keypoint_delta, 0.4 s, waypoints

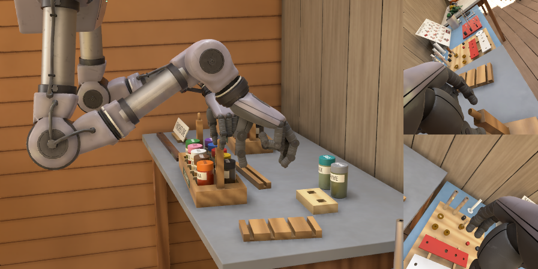R 110 319 1076, 0 100 0, 100 0 9, 63, tips 14 8 124, 24 85 125, 5 85 126, -11 40 66, -27 38 59. L 39 410 1563, 1 100 -2, -45 2 89, 21, tips 15 -22 124, 23 -71 126, 5 -44 74, -11 -40 65, -27 -37 59. Base. Camera 588, -1 24 97, 100 3 0

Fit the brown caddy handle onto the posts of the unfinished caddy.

R500500500496500499505500500t500500500i500500500m500500500r500500500l500500500 L500454500498500503502500495t501500500i500499500m500500500r500500500l500500500
